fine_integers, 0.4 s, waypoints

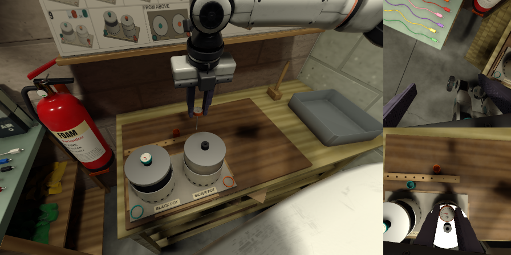R 449 -205 1023, 18 -4 -98, -24 -97 0, 30. L 350 360 1158, 0 0 -100, 42 -91 0, 128. Base. Head -26 47. Camera 142 -35 1329, 61 -30 -73, -44 -90 0
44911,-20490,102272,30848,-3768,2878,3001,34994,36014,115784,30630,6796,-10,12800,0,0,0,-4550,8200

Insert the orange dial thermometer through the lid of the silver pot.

39186,-20360,103072,30834,-3886,2768,2500,34912,36037,115842,30627,6771,-45,12800,-10,6,6,-4548,8196
